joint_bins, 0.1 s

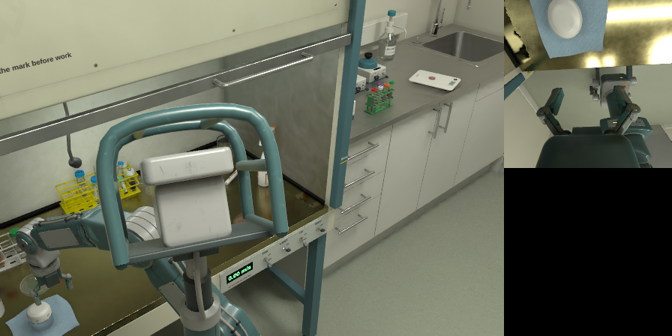R joints -24 35 83 0 63 24, 543 236 955, -1 0 -100, 0 -100 0, 70. Base. Camera -490 402 1941, 66 -52 -55, -62 -78 0

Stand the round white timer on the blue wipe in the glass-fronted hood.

done
